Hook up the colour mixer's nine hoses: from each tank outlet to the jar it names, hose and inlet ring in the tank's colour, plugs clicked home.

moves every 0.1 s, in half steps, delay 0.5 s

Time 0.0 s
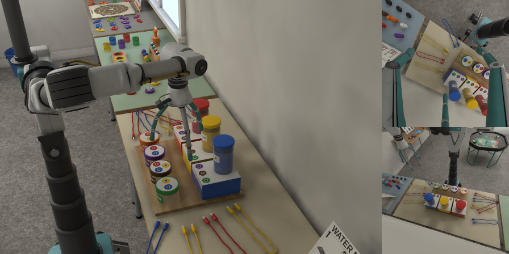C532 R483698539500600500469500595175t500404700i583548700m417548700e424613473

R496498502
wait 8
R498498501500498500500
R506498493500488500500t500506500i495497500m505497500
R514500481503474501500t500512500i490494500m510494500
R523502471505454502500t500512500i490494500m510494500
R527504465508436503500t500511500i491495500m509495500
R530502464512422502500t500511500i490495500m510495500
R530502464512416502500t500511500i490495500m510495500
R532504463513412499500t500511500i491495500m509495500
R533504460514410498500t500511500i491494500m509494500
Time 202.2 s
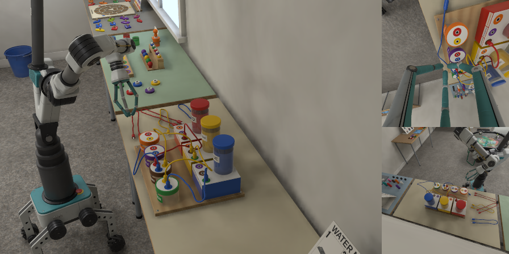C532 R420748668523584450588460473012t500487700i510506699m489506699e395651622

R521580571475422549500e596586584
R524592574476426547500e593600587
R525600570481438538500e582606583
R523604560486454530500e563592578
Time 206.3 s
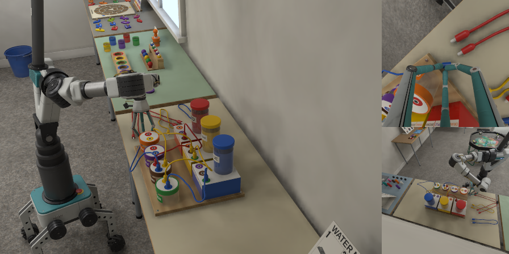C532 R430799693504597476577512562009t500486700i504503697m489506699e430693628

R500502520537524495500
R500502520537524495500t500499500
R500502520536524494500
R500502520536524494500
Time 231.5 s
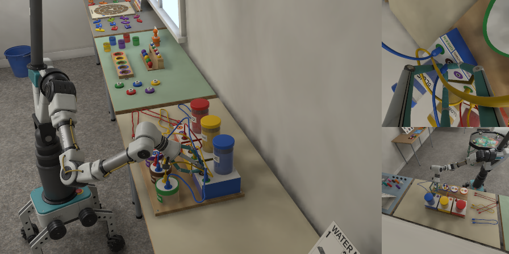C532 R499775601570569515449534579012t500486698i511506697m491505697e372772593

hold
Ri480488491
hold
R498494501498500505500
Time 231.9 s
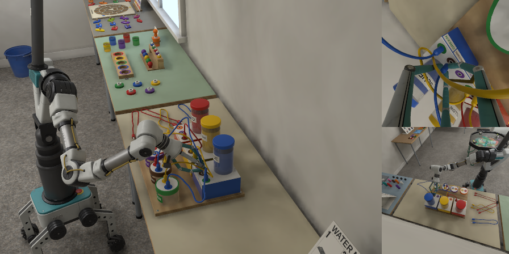C532 R500773600569570515449533579012t500487698i512507698m492507697e373770592

R502492504494500518500
R504490505490500528500
R507490506489500535500
R503490503489500531500
hold
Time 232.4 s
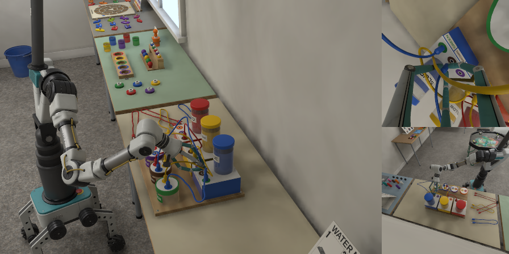C532 R499772601569570515449533579013t500487698i512507698m491507697e374770592

R498498501497500508500
R496504502
R496508502
R496510502
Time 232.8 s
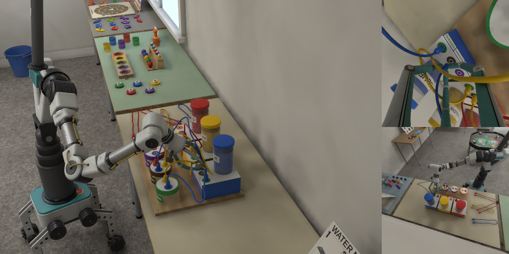C532 R500772601559579512445530578013t500487698i512507698m491507697e380761589

R496510502
R498510501
R498510501
R498514501t500520493i476486489m522485489
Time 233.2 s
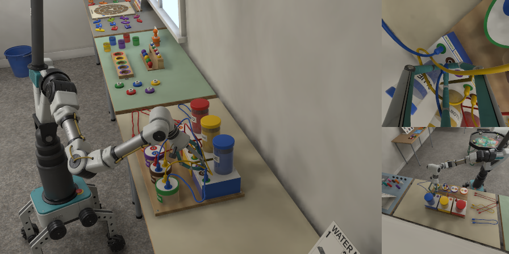C532 R500772601552585510442527577013t500487698i512507698m491507697e383755588

R498516501t500522492i473485487m525483488
R500516500t500525490i470483485m528482485
R500516500i471483485
hold
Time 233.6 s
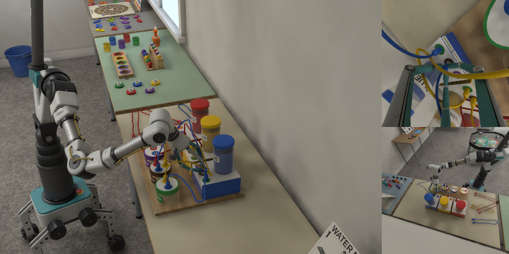C532 R499774601553585510442527577013t500487698i512507698m491507697e383756588

R500510500
R500510500
hold
hold
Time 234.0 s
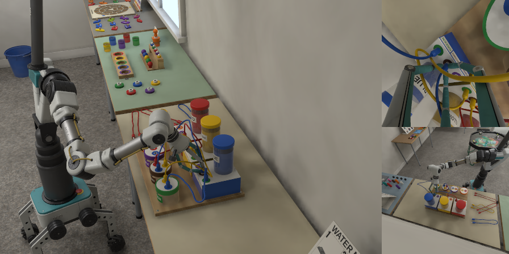C532 R499776601553584509442527577012t500487698i512507698m491507697e382757588

R498502501t500523491i473484487m526483487
R498494501500500504500t500513496i485491494m514490494
R505484502496500526500t500500501i499499500m499499501
R511474506491498551500t500494502i505503502m492503502
R516468506488498566500t500494502i506503502m492503502
R514464503488500566500t500495501i505503501m492503501
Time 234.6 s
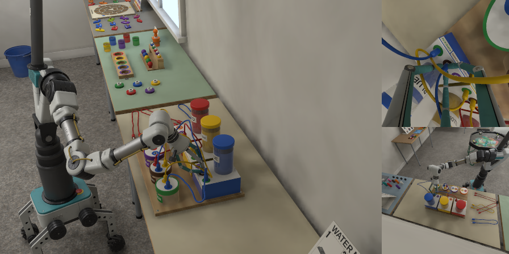C532 R499776601553584509442528577012t500487697i511507697m491507697e382757588

R507464497487502557500t500501500i500499500m499500500
R505468496490502543500t500507498i492495497m508495498
R504476500493502529500t500503500i498499500m502499500
Rt500504500i497499500m503498500
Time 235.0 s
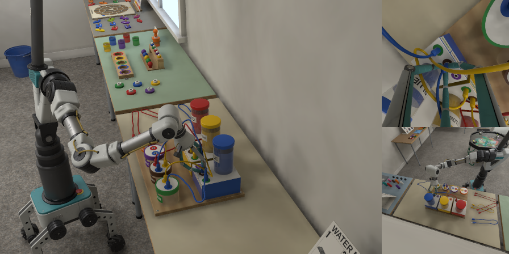C532 R500775601537593507437519576020t500483699i514508699m487508699e388747587

R499496503t500502500i498499500m502499500
Rt500510497i488493496m511493496
Rt500503501i497499501m502499501
Rt500502501i499499501m501499501
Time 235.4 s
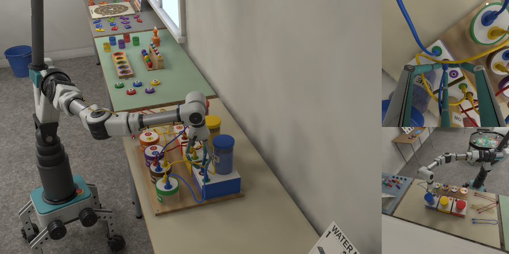C532 R500771601504600500434502575017t500485699i513507698m487507698e406712594

Rt500502499i496498499m505497499
Rt500507498i491495497m509495497
Rt500506498
R494502500i493496498
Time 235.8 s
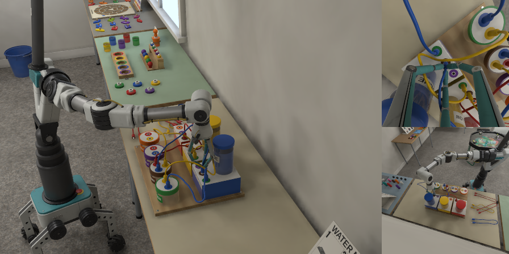C532 R500770601500600500434500575005t500491698i507504697m492504697e410705598

R493508499
R492518497
R493528494
R493534494
